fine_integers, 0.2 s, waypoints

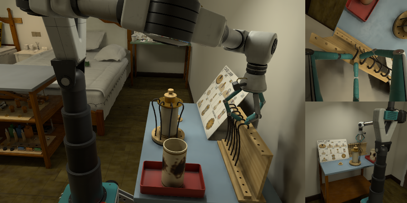R 664 -165 200, 0 0 -100, 1 100 0, 22, tips 0 -17 168, 15 9 168, -15 9 168. Base. Camera 338 -847 601, 0 91 -42, 100 2 2
66358,-16495,19969,156,31393,-2,2178,0,-1703,16798,1487,867,16776,-1535,867,16756,0,0,0

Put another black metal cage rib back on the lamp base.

66272,-16658,18824,-124,31390,-7,1759,0,-1403,16798,1187,667,16776,-1235,767,16756,-65,9,1
